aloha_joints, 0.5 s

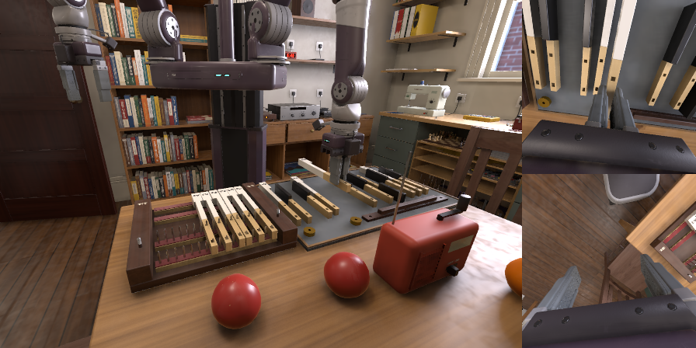R joints 6 21 9 131 0 19 -6, 347 -219 296, 0 0 -100, 0 100 0, 94. L joints 55 26 70 77 -2 6 -15, 227 428 95, 0 1 -100, -62 78 0, 11. Torso joints 822. Base. Camera 861 391 341, -90 -25 -36, -27 96 1
[0.959, 0.462, 1.228, 1.339, -0.034, 0.107, -0.255, 0.12, 0.108, 0.370, 0.149, 2.286, -0.006, 0.338, -0.103, 1.00, 0.822, 0.000, 0.000, 0.000]

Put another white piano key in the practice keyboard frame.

[0.583, 0.401, 1.194, 1.394, -0.009, 0.156, 0.095, 0.00, 0.109, 0.369, 0.150, 2.287, -0.003, 0.337, -0.106, 1.00, 0.822, 0.000, 0.000, 0.000]
